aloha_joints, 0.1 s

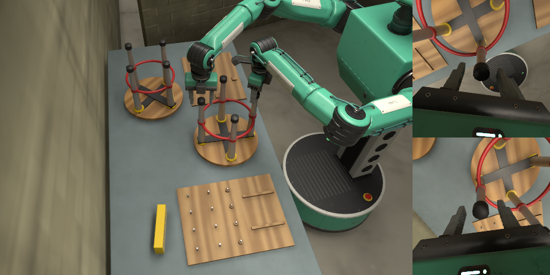R joints 109 6 -117 48 -60 86 145, 765 -68 259, 0 0 -100, -95 32 0, 60. L joints 102 13 -90 91 102 -92 -145, 558 -37 259, 0 0 -100, -68 -74 0, 60. Torso joints 557. Base. Camera 1021 787 1172, -19 -59 -79, -95 30 0
[1.785, 0.225, -1.576, 1.580, 1.777, -1.611, -2.525, 0.54, 1.900, 0.100, -2.034, 0.829, -1.045, 1.495, 2.529, 0.55, 0.557, 0.000, 0.000, 0.000]

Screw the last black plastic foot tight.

[1.787, 0.223, -1.574, 1.578, 1.779, -1.613, -2.526, 0.54, 1.899, 0.097, -2.034, 0.824, -1.044, 1.498, 2.529, 0.55, 0.557, 0.000, 0.000, 0.000]
